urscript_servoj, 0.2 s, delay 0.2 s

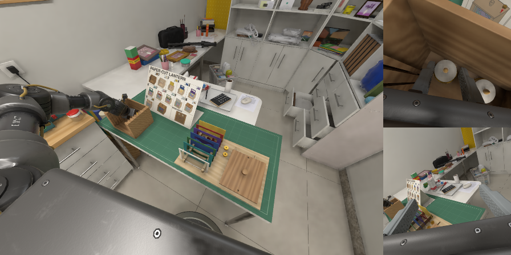R joints -39 57 65 132 -38 16 -88, 413 -438 383, 83 56 -7, 54 -83 -15, 110. L joints 83 64 -118 79 -24 -16 -73, 611 594 39, 58 16 -80, 11 -99 -12, 44. Torso joints 705. Base. Head 18 49. Camera 124 24 644, 62 20 -76, 31 -95 0
servoj([-0.6753, 0.9969, 1.1330, 2.3058, -0.6599, 0.2869, -1.5420]) # right
rq_move(0) # right
servoj([1.4508, 1.1216, -2.0544, 1.3837, -0.4243, -0.2757, -1.2744]) # left
rq_move(154) # left
set_torso([0.705])
set_base([0.000, 0.000, 0.0000])
set_head([0.3173, 0.8606])

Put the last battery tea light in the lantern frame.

servoj([1.4676, 1.1316, -2.0506, 1.3984, -0.4437, -0.2767, -1.2738]) # left
rq_move(136) # left
set_base([0.000, 0.000, -0.0001])
set_head([0.3160, 0.8610])
